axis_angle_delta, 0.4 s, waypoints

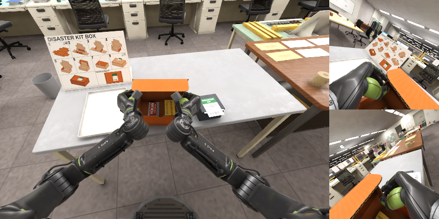R 541 -86 932, 88 28 -38, 32 -94 7, 3, tips 15 35 124, 20 56 127, 4 50 124, -13 60 121, -27 49 109. L 547 130 937, 88 -29 -37, -33 -94 -6, 1, tips 17 -38 123, 22 -56 126, 3 -51 125, -13 -60 120, -27 -49 109. Base. Head 0 50. Camera 98 0 1363, 64 0 -77, 0 -100 0

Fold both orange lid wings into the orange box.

right position: -1.6 -0.2 -2.7; rotation: 0.09 -0.94 0.34 3.9; gripper: 0.0; thumb: 0.0 1.3 -0.4; index: -0.1 -1.8 -0.6; middle: 0.0 0.1 0.1; ring: 0.0 -0.1 0.0; little: 0.0 0.1 0.0
left position: -1.6 0.1 -3.0; rotation: 0.00 -0.94 -0.34 3.4; gripper: 0.0; thumb: 0.0 -0.9 -0.3; index: -0.3 1.8 -0.7; middle: 0.1 0.6 -0.3; ring: 0.0 0.0 0.0; little: 0.0 0.0 0.0
base: 0.0 0.0 0.0
head: 0.1 0.0
